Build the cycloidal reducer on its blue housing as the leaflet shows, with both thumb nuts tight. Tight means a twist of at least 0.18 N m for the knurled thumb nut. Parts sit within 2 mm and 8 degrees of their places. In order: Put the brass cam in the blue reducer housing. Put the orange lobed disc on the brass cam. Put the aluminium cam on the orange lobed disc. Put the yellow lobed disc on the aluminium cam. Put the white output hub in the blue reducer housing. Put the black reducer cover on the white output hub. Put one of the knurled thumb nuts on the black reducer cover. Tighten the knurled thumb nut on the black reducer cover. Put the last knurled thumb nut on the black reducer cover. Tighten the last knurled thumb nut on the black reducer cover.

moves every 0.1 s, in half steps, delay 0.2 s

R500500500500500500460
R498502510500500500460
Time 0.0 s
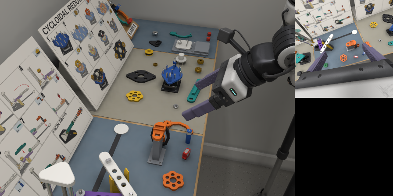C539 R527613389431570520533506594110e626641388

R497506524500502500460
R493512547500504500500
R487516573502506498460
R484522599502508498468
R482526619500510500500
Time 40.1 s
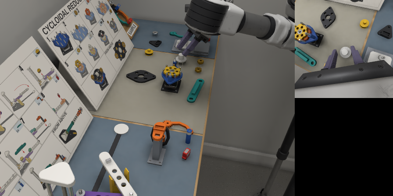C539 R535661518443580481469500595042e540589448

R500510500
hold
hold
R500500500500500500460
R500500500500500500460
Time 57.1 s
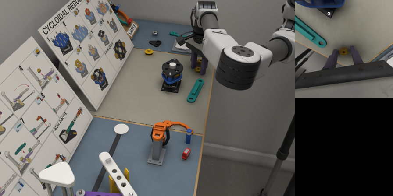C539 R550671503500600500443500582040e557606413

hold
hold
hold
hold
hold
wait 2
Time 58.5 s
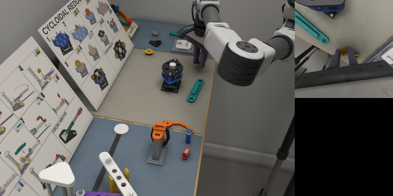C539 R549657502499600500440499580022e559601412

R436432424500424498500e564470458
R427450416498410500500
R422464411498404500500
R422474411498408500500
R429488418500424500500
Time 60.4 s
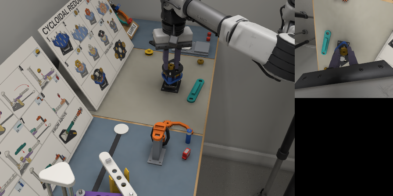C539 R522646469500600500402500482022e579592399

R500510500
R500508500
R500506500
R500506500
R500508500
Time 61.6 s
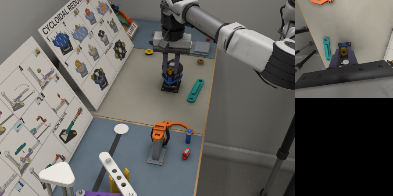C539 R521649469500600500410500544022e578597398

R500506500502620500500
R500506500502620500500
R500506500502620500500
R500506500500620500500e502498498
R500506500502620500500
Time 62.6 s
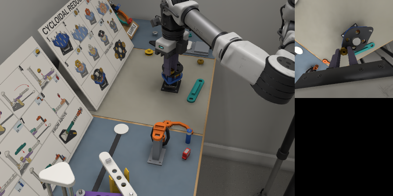C539 R521649469500600500584500555022e576604398

R500506500500620500500e502494500
R498506500500620500500
R498506500500620498500e498504500
R498506500500620500500e502490500
R498506500500620500500
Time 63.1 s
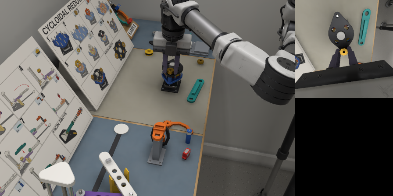C539 R522649469500600500593500463022e576605398

R498506500500620500500
R498506500502620500500e502496500
R498506500502620500500
R498504500500620500500
R498504500500620500500
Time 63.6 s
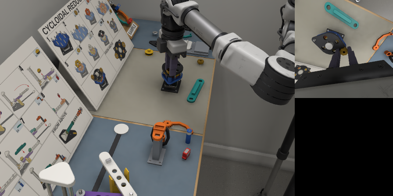C539 R522650469500600500503500400022e576604398

R498504500502612500500
R498504500502572500500
R498504500500530500500
hold
hold
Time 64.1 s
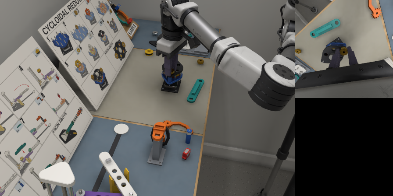C539 R522650469500600500443500418022e575609398

R498504500500500500510
R498504500500500500509
hold
hold
R500500500500492500500
R500500500500454500500
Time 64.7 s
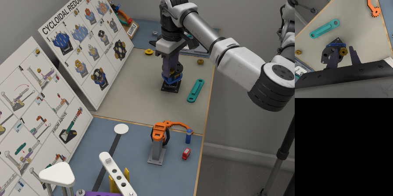C539 R521650469500600500443500418031e574610398

R500500500500410500500
R502500500500386500500
R502500500500382500500
R500500500498382500500
R500500500498382500500
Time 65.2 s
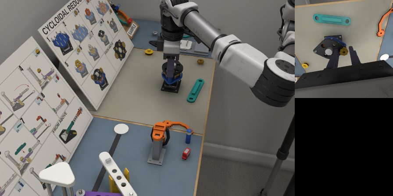C539 R521650469500600500513500401031e576605398

R500500500500382500500
R500500500500382500500e512462502
R500500500500382500500
R500500500500382500500
R500500500500382500500
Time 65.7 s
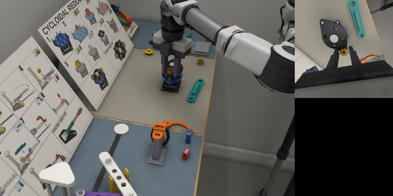C539 R521650469500600500596500472031e578595399

R502500500500382500500
R500500500500382500500e507474505
R500498500500382500500e502492502
R500500500498382500500e502494500
R500500500498382500500e498506500
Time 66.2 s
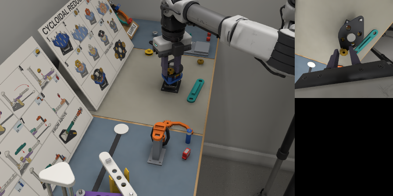C539 R521650469500600500578500562031e580588400

R500500500500382500500
R500500500500380500500e498506500
R500500500498380500500e500500498
R500500502498382500500e496506499
R500500500498382500500e500500500
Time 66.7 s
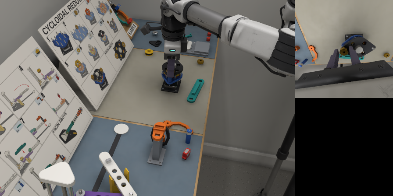C539 R521650469500600500474500596031e580588400

R500500500500382500500e502498500
R500500500500382500500e500502498
R500500500498382500500
R500500500498382500500e503480507
R500500500498390500468e500500500
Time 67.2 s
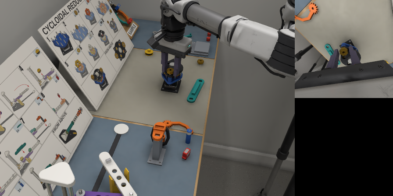C539 R521650469500600500406500535031e580587400

R500500500500428500500
hold
hold
R500500500500500500500
hold
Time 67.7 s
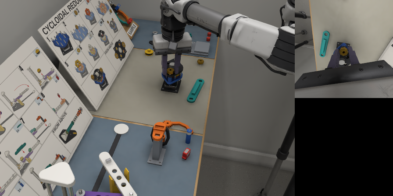C539 R521650469500600500402500483023e580587400

R500500500500508500500
R500500500500546500500
R500500500502590500500e492538490
R500500500502614500500
R500500500502618500500
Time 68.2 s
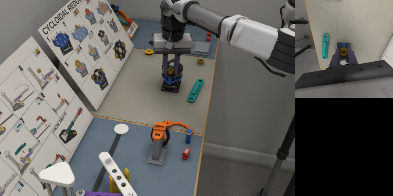C539 R521650469500600500403500524023e579590400

R498500500502618500500
R498500500502618500500
R498500500502618500500e491540496
R498498500502618500500
R498498500502618500500
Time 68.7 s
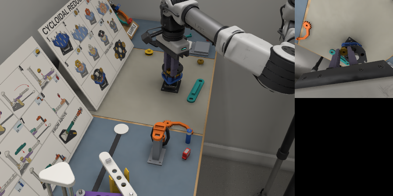C539 R522650469500600500463501593022e577600398

R498498500502618500500
R498500500502618500500e503502496
R498500500504618501500
R498500500504618501500
R498500500502618500500e502500498
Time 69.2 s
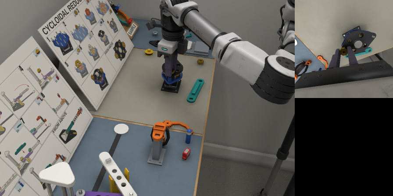C539 R522650469500600499563500578023e576604398

R498500500502618500500e504484501
R498500500502618500500
R498500500502620500500e498506502
R500500500502620500500e502490502
R500500500500618500500
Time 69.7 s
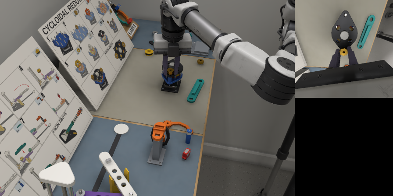C539 R521650469500600500599500483022e576605398

R500500500500618500500
R500500500502618500500e500498502
R500500500502618500500e502488502
R500500500502618500500
R500500500502618500500e500504500
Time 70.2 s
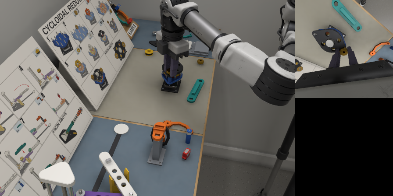C539 R521650469500600500534500406022e576604398

R500500500502618500500e502494500
R500500500500612500500
R500500500500572500500
R500500500502528500500
hold
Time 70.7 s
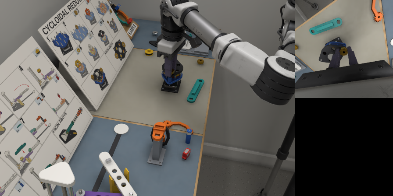C539 R521650469500600500445500417022e575606398

hold
R500500498500500500510
R500500498500500500509
hold
hold
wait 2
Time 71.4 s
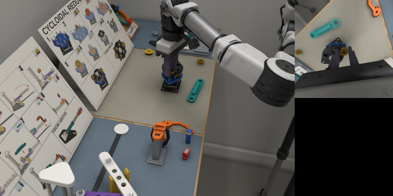C539 R521650469500600500443500418031e576606398

R500500502500492500500
R500500502500454500500
R500500500500410500500
R500500500500388500500
R500500500500382498500
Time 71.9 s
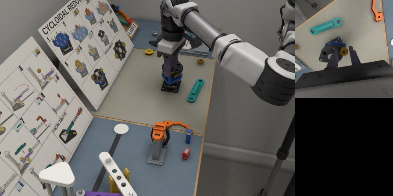C539 R521650469500600500482500402031e576604398

R500500500498382498500e510460502
R500500500498382500500
R502498500498382500500
R502500500500382500500
R500500500500382500500
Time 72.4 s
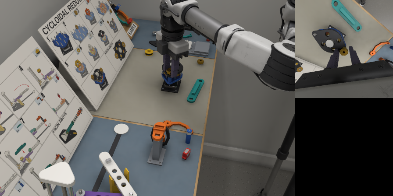C539 R521650469500600499569499428031e578594399

R500500500500382500500
R500500500500382500500e504488503
R500500500500382500500e502494502
R500500500498382500500e500498502
R500500500498380500500e500500500
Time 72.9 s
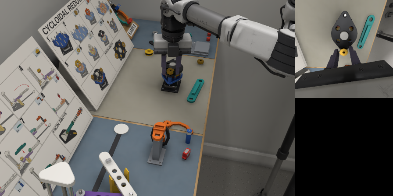C539 R521650469500600500594500534031e580588400

R500500500500382500500e502496500
R500500500500382500500e500504498
R500500500498382500500
R500500502498382500500e498506500
R500500500498382500500e500500500
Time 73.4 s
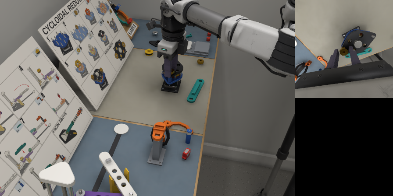C539 R521650469500600500516500599031e580587400

R500500500500382500500e498508498
R500500498498380500500e500500500
R500500500498382500500e500498500
R500500500498382500500e498504500
R500500500498382500500
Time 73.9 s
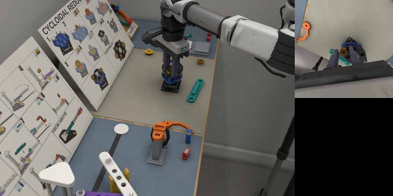C539 R521650469500600500429500570031e580588400

R500500500500382500500e500500502
R500500500500388500468e500502500
R500500500500428500500
R500500500498472500500
hold
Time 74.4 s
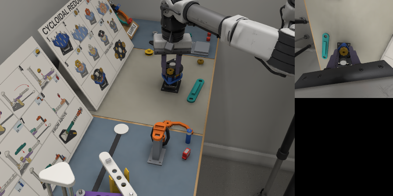C539 R521650469500600500401500483023e580587400

R500500500500508500500
R500500500500548500500
R500500500502590500500
R500500500502614500500e490546490
R500500500502618500500
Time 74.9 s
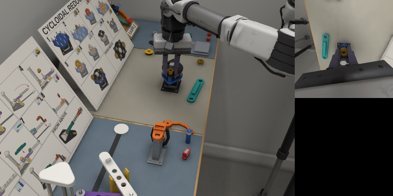C539 R521650469500600500403500524023e580590400

R500500500502618500500
R500500500502618500500
R498500500502618500500
R498500500502618500500
R498500500502618500500
